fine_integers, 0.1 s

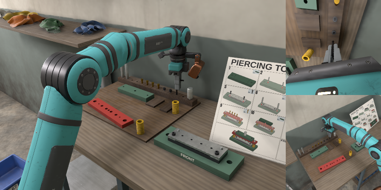R 904 -173 75, 0 0 -100, 100 -2 0, 5. Base. Camera -111 -486 572, 81 39 -45, 40 -91 -6
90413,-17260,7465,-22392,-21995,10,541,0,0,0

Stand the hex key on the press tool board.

90414,-17240,7075,-22395,-21997,8,0,21,3,-1
